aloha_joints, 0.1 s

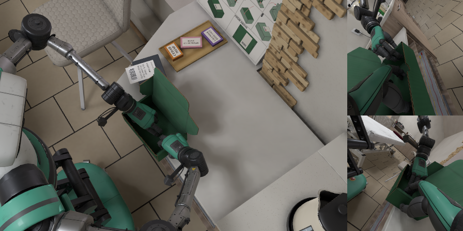R joints 102 46 -124 89 -24 44 81, 474 -112 758, -2 22 -98, -12 97 22, 19, tips 15 39 124, 24 73 126, 6 73 126, -10 40 63, -22 39 59. L joints 85 43 -104 111 49 -36 12, 466 21 737, 21 7 -98, -35 94 -1, 71, tips 12 -6 124, 21 -95 124, 6 -89 125, -10 -40 65, -22 -39 59. Torso joints 196. Base. Camera 298 -542 2041, 19 38 -90, 85 -53 -5
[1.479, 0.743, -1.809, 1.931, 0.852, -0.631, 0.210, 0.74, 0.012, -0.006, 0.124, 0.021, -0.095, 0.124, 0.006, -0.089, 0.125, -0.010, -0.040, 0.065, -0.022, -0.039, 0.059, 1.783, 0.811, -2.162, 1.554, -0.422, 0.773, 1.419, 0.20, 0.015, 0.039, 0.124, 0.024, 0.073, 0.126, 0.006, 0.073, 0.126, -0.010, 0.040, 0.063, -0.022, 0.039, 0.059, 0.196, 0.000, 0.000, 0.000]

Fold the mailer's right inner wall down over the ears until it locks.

[1.469, 0.740, -1.823, 1.910, 0.861, -0.613, 0.192, 0.73, 0.015, -0.006, 0.124, 0.024, -0.092, 0.125, 0.006, -0.088, 0.125, -0.010, -0.040, 0.065, -0.021, -0.039, 0.059, 1.768, 0.793, -2.161, 1.526, -0.415, 0.788, 1.417, 0.00, 0.019, 0.066, 0.111, 0.022, 0.057, 0.122, 0.006, 0.057, 0.120, -0.010, 0.041, 0.061, -0.021, 0.039, 0.056, 0.195, 0.000, 0.000, 0.000]
